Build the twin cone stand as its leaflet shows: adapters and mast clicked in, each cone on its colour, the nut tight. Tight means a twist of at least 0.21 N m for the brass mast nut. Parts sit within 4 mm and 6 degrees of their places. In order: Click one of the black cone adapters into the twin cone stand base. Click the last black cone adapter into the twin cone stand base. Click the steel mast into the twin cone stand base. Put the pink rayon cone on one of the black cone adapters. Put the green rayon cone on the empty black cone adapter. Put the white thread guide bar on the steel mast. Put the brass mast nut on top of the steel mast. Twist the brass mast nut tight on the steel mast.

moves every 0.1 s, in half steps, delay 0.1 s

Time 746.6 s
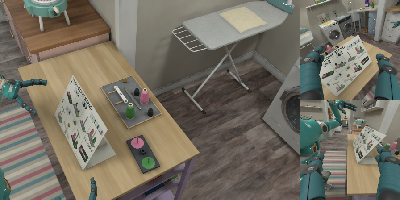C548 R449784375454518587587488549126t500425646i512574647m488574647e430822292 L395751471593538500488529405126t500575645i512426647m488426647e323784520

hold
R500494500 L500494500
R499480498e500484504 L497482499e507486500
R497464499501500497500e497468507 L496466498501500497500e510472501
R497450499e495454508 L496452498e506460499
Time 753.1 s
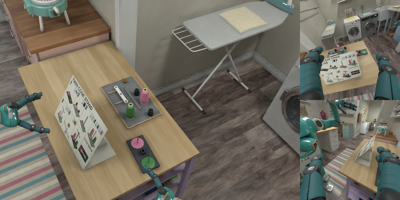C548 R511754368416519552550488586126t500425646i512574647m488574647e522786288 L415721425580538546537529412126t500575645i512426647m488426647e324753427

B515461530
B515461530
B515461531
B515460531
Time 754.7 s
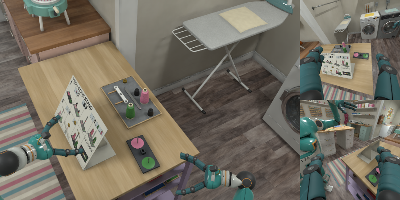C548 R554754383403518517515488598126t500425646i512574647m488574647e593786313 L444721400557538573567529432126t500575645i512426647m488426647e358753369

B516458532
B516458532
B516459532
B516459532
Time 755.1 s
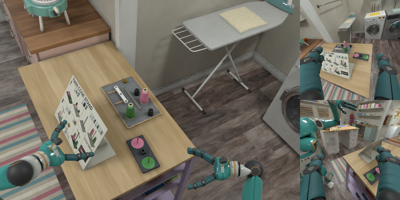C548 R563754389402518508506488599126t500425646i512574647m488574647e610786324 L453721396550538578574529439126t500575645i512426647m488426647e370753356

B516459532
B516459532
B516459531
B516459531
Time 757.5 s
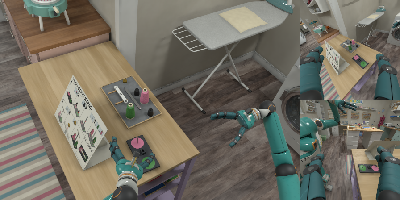C548 R602754437411518458455488589126t500425646i512574647m488574647e675786404 L503721388505538592594529484126t500575645i512426647m488426647e451753312

B511471522
B510472522
B510473521
B510474520
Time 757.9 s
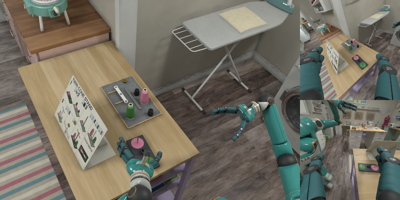C548 R605754445414518452450488586126t500425646i512574647m488574647e681786417 L509721389498538593595529490126t500575645i512426647m488426647e463753309

B510474520
B509475519
B509476518
B508478517
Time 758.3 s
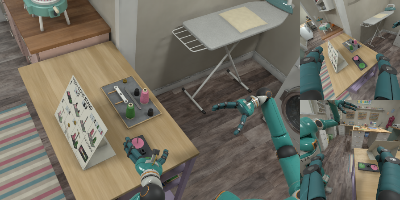C548 R607754452417518447445488582126t500425646i512574647m488574647e684786428 L515721390493538592596529496126t500575645i512426647m488426647e474753308

B508478517
B508479516
B508480516
B507481515
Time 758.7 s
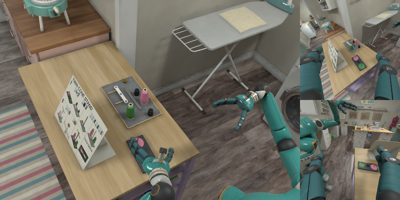C548 R609754457420518443441488580126t500425646i512574647m488574647e687786438 L520721391488538592596529500126t500575645i512426647m488426647e483753307

B506482514
B506484513
B506485512
B505485511
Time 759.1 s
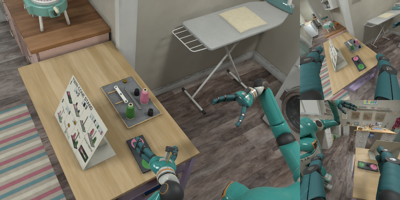C548 R610754462422518440437488577126t500425646i512574647m488574647e689786446 L524721392484538591596529504126t500575645i512426647m488426647e491753307

B505486510
B505487510
B504489509
B503490508
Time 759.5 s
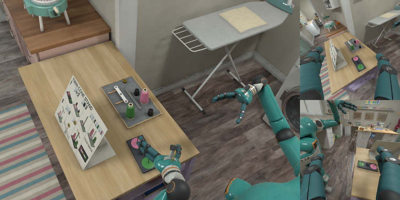C548 R611754466424518437435488575126t500425646i512574647m488574647e690786453 L527721394482538591596529507126t500575645i512426647m488426647e496753307

B503491507
B503492506
B503493505
B502494505
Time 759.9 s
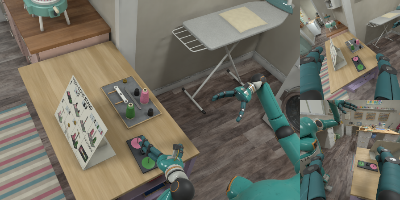C548 R611754468425518436434488574126t500425646i512574647m488574647e691786457 L529721394480538590595529509126t500575645i512426647m488426647e500753307

B502495504
B501496503
B501497502
hold
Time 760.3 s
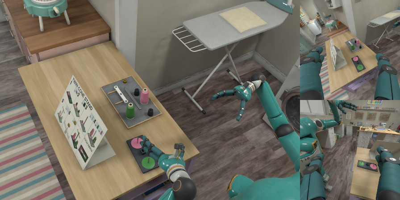C548 R611754469426518435433488573126t500425646i512574647m488574647e691786459 L529721395479538590595529510126t500575645i512426647m488426647e502753307

hold
hold
hold
hold
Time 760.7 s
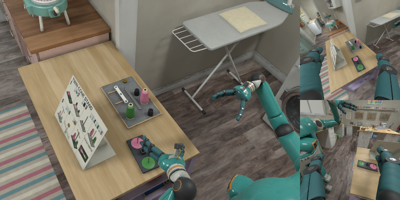C548 R611754469426518435433488573126t500425646i512574647m488574647e691786460 L529721394479538590595529510126t500575645i512426647m488426647e503753307

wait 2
B500499502
B500497504
B501494507
B501492509
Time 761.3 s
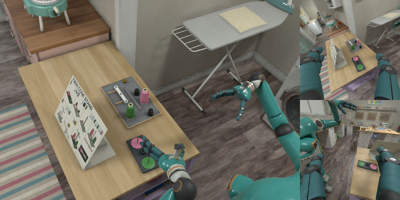C548 R611754470427519435432488573126t500425646i512574647m488574647e691786460 L529721394478538590595529511126t500575645i512426647m488426647e504753307

B501491511
B502490513
B502488516
B502485518
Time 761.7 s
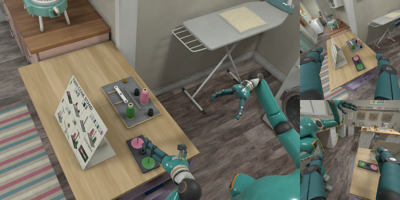C548 R610754471429518432430488570126t500425646i512574647m488574647e691786464 L531721393475538589595529514126t500575645i512426647m488426647e508753305

B502483520
B503482522
B503481524
B503479526
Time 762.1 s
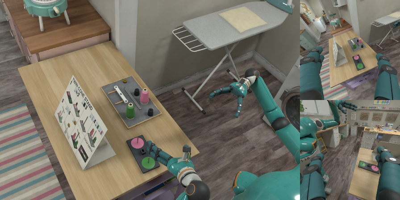C548 R609754473433518428426488566126t500425646i512574647m488574647e689786471 L535721391470538588594529520126t500575645i512426647m488426647e517753301

B503478528
B504476530
B504474532
B504473534
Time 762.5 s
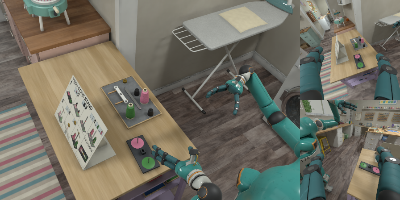C548 R606754476439518423421488560126t500425646i512574647m488574647e687786481 L540721388463538585592529527126t500575645i512426647m488426647e529753297

B504472536
B505470537
B505469539
B505468540
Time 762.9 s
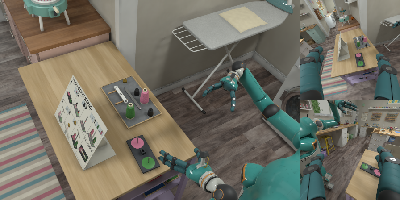C548 R603754480448519417415488551126t500425646i512574647m488574647e682786493 L546721384454538580588529537126t500575645i512426647m488426647e545753294

B506467542
B506465543
B506464544
B506464545
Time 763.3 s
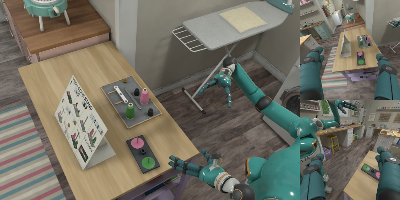C548 R598754483459519411409488540126t500425646i512574647m488574647e676786507 L554721382444538574583529548126t500575645i512426647m488426647e564753291

B506463547
B506462548
B507461548
B507461549
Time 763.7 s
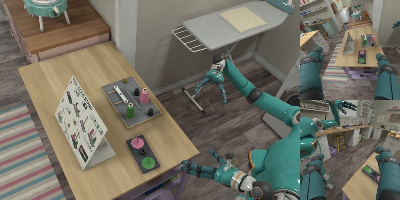C548 R593754487471518406404488527126t500425646i512574647m488574647e666786521 L563721380435538566576529559126t500575645i512426647m488426647e586753292

B507461550
B507460550
B507459550
B507459551
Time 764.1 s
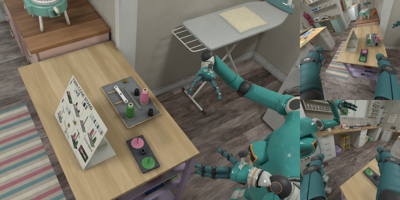C548 R587754490486518403401488512126t500425646i512574647m488574647e654786534 L573721380426538555566529569126t500575645i512426647m488426647e609753296

B507459551
B507459551
B507459551
B507460552
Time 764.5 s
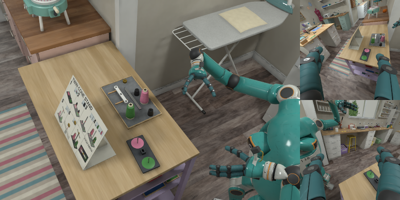C548 R580754492501518402401488497126t500425646i512574647m488574647e640786546 L583721381418538543555529579126t500575645i512426647m488426647e631753304

B507460551
B507459551
B507459550
B507460550
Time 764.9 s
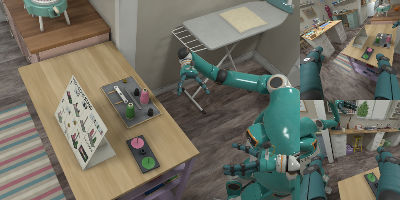C548 R573754492516518403402488482126t500425646i512574647m488574647e624786555 L593721383412538530542529586126t500575645i512426647m488426647e653753315

B507461549
B507462549
B506462548
B506462547
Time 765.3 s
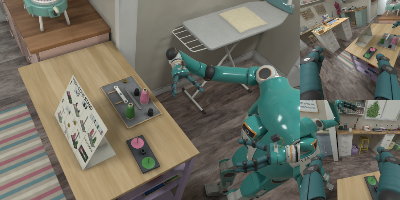C548 R566754492530518406406488467126t500425646i512574647m488574647e607786562 L602721387409538517529529591126t500575645i512426647m488426647e671753328

B506463546
B506464545
B506466543
B506467542
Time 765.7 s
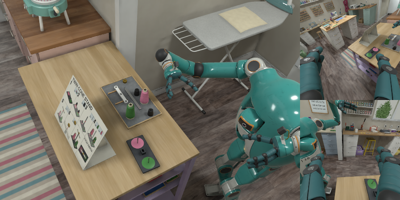C548 R560754491543518412412488455126t500425646i512574647m488574647e591786566 L610721393407538504516529595126t500575645i512426647m488426647e687753343

B505467541
B505468539
B505470538
B505471536
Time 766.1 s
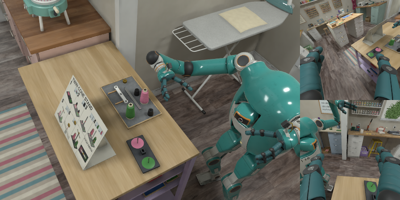C548 R554754489554518418418488444126t500425646i512574647m488574647e576786567 L617721398408538492504529596126t500575645i512426647m488426647e699753358

B504472535
B504474533
B504475531
B503477529
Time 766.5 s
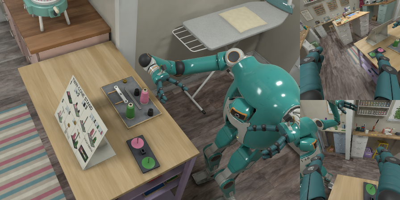C548 R550754487562518424424488436126t500425646i512574647m488574647e563786567 L621721403409538483494529596126t500575645i512426647m488426647e708753372

B503478527
B503480525
B503482523
B502483521
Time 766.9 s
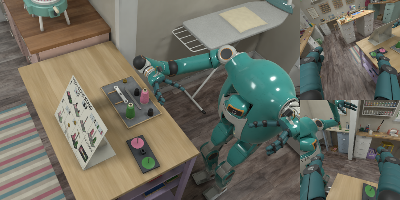C548 R547754485568518429430488430126t500425646i512574647m488574647e553786566 L625721407411538475486529595126t500575645i512426647m488426647e713753384

B502485519
B502487517
B502488514
B501490512
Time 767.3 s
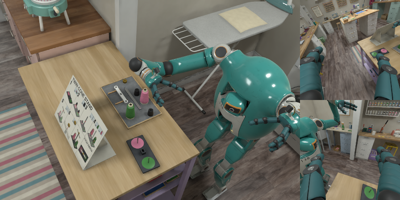C548 R544754484572518433434488426126t500425646i512574647m488574647e546786564 L627721410412538470480529594126t500575645i512426647m488426647e717753392

B501492510
B501494507
B501496505
hold
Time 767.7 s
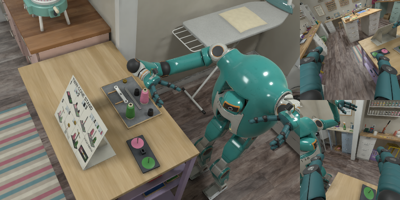C548 R543754483574518435436488424126t500425646i512574647m488574647e542786564 L628721412413538467477529593126t500575645i512426647m488426647e718753397

hold
hold
hold
hold
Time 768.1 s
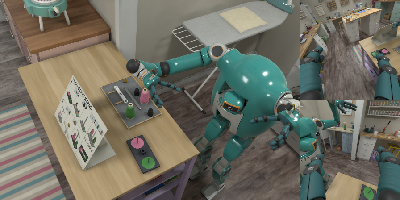C548 R543754483574518436437488424126t500425646i512574647m488574647e542786563 L628721412414538467477529593126t500575645i512426647m488426647e718753397

R498506504503502501500
R498512508504504502500t500503500i500498500m500498500
R498522515508508505500t500507503i500495502m500495502
R494532522511510507500t500503500i500497500m500497500
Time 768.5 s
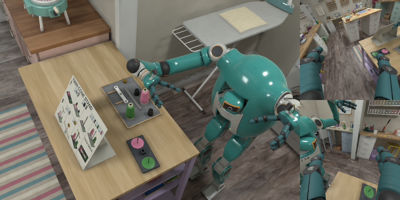C548 R543755483573520435436489424126t500426646i512573647m488573647e542786565 L628721412414538467477529593126t500575645i512426647m488426647e718753397

R491542528514514508500t500504501i500497501m500497501
R489548532517516509500t500513503i500490503m500490503
R489550532517516509500t500502499i500498499m500498499
R492550533517516509500
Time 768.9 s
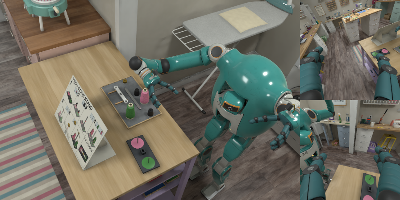C548 R541764489565531431429492430116t500434648i512567648m488567648e543789574 L628721412414538467477529593126t500575645i512426647m488426647e718753397

R492550533518516510500t500497497i500502497m500502497
R489548532518516510500t500501499i500498499m500498499
R489548532518516510500t500503499i500496499m500496499
R492550533517516509500t500504500i500495500m500495500
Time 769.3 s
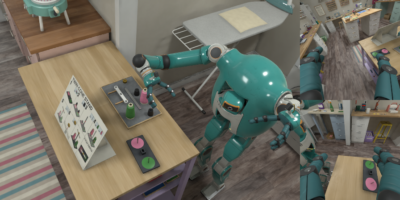C548 R539775496554544428421495438113t500434646i512565647m488565647e546791586 L628721412414538467477529593126t500575645i512426647m488426647e718753397

R492550533517516509500t500503500i500495500m500495500
R492550533520516509500t500504500i500495500m500495500
R491548531518516510500t500502500i500495500m500495500
R491548531517516509500t500506500i500495500m500495500
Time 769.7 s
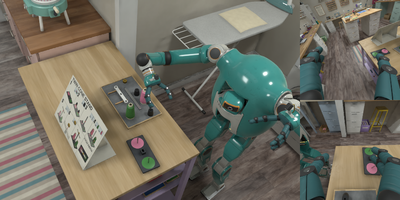C548 R537786503541557429415497448103t500439646i512559647m488559647e549791596 L628721412414538467477529593126t500575645i512426647m488426647e718753397

R491550531517516509500t500503500i500495500m500495500
R491550531518516510500t500506500i500495500m500495500
R492550533518516510500i500495500m500495500
R492550533518516510500t500506500i500494500m500494500
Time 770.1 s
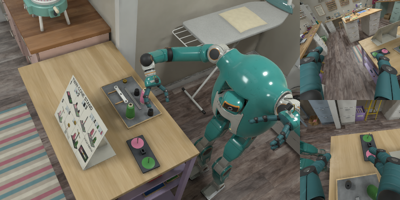C548 R534797510528569433409497458092t500444646i512553646m488553646e553791605 L628721412414538467477529593126t500575645i512426647m488426647e718753397

R491550531517516509500i500495500m500495500
R491550531518516508500t500505500i500493500m500493500
R491548531518518510500t500500499i500497500m500497500
R491548531518518510500t500506500i500495500m500495500
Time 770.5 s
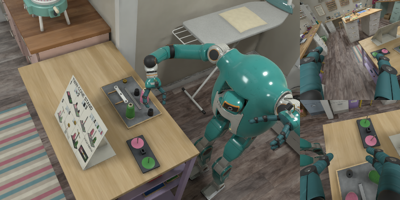C548 R532808517516578440405496469079t500450646i512547646m488547646e557790612 L628721412414538467477529593126t500575645i512426647m488426647e718753397

R492550533518516510500t500502500
R491550531518516510500t500512500i500489500m500489500
R491550531517516509500t500503500i500495500m500495500
R491548531517516509500t500504500i500495500m500495500
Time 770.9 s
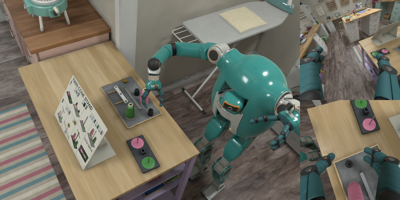C548 R530819524502586450402491481068t500455646i512540646m488540646e560789617 L628721412414538467477529593126t500575645i512426647m488426647e718753397

R491544528517514509500t500505500
R493538523514512508500t500507500i500495500m500495500
R496528516510510506500t500502500i500499500m500499500
R497518511507506503500t500507499i500494499m500494499
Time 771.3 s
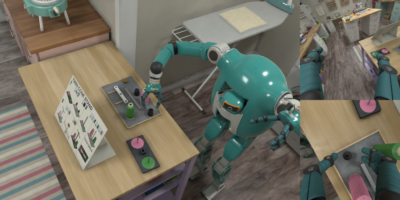C548 R528828531492591460401487490056t500462646i512535646m488535646e562789620 L628721412414538467477529593126t500575645i512426647m488426647e718753397

Rt500501500i500501500m500501500
hold
hold
R502506499i500501500m500501500
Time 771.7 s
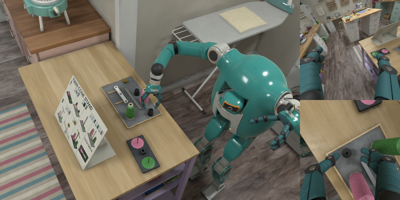C548 R527831532490592463401486492052t500465645i512534646m488534646e563789620 L628721412414538467477529593126t500575645i512426647m488426647e718753397

R504512500t500501500
R506522499t500506499i500496500m500496500
R508532498t500503500i500497500m500497500
R506538499t500504500i500496500m500496500
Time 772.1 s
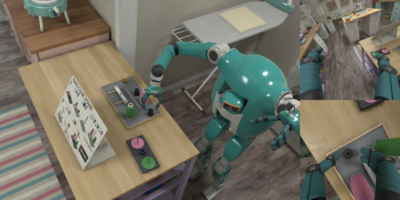C548 R528834532490592463401486492048t500468645i512533646m488533646e564791620 L628721412414538467477529593126t500575645i512426647m488426647e718753397

R503536501t500510498i500491499m500491499
R500526500t500502500i500498500m500498500
R500518500t500498500
Rt500495501
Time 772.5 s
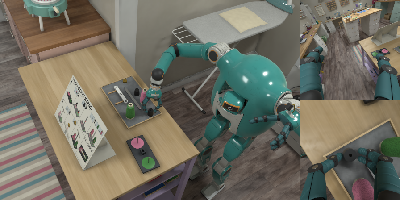C548 R529841532490592463401486492039t500472645i512529646m488529646e566794620 L628721412414538467477529593126t500575645i512426647m488426647e718753397

hold
hold
Rt500508500i500492500m500492500
Rt500512500i500488500m500488500
Rt500508500i500492500m500492500
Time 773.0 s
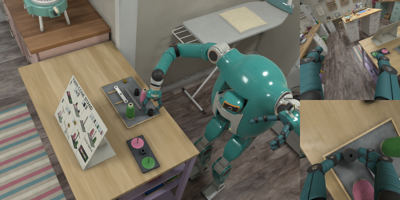C548 R529841532490592463401486492030t500476645i512524647m488524647e566794620 L628721412414538467477529593126t500575645i512426647m488426647e718753397

Rt500505499i500496499m500496499
Rt500511496i500492497m500493497
Rt500518492i500487495m500488495
Ri500486496m500487496
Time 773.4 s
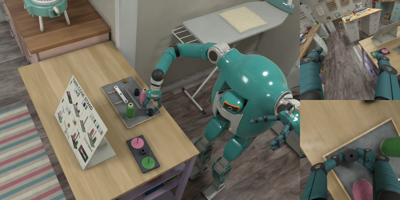C548 R529841532490592463401486492025t500478645i512521646m488521646e566794620 L628721412414538467477529593126t500575645i512426647m488426647e718753397

Rt500518493i500485495m500486496
Rt500518493
Ri500484495
Rt500519493m500485495
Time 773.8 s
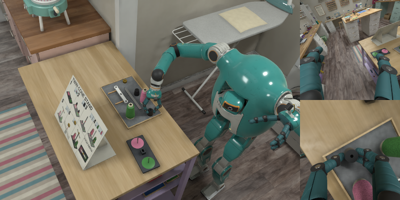C548 R529841532490592463401486492024t500479644i512521646m488520646e566794620 L628721412414538467477529593126t500575645i512426647m488426647e718753397

R499496498
R499488498500502500500t500519492
R497478488500504500500
R492468470500508500500
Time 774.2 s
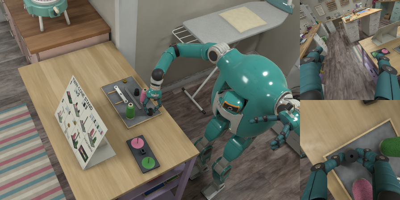C548 R529840531489592463401486493024t500479645i512521646m488520646e565794620 L628721412414538467477529593126t500575645i512426647m488426647e718753397

R484462446500516500500
R478462424500524500500
R474464409500528500500
R471466401500530500500
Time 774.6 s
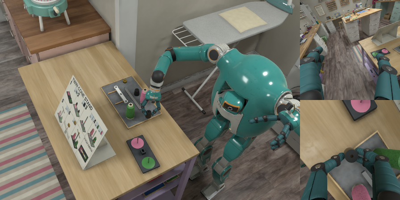C548 R525832519485592465401486506024t500479645i512521646m488520646e558795610 L628721412414538467477529593126t500575645i512426647m488426647e718753397

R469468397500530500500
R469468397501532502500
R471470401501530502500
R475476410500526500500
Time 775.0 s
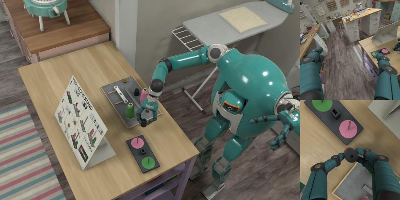C548 R517825494476593471406486532024t500479645i512521646m488520646e547796579 L628721412414538467477529593126t500575645i512426647m488426647e718753397

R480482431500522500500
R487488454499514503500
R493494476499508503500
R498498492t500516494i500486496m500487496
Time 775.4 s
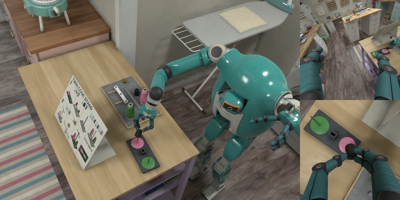C548 R514822484473593474410486542003t500491640i512512643m488512643e546795567 L628721412414538467477529593126t500575645i512426647m488426647e718753397

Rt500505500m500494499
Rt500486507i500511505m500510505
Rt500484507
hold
